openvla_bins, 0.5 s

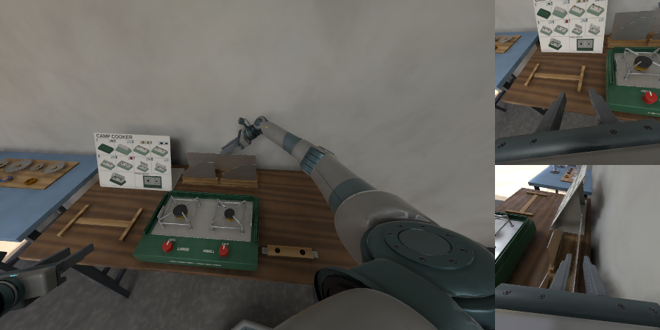R -131 -79 926, -79 43 44, 7 -64 76, 26. L -510 258 503, -15 1 99, 98 -13 15, 52. Base. Head -32 40. Camera 718, 0 -76 -65

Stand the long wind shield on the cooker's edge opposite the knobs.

117 144 143 128 128 128 52 128 128 128 128 128 128 103 128 128 128 128 128
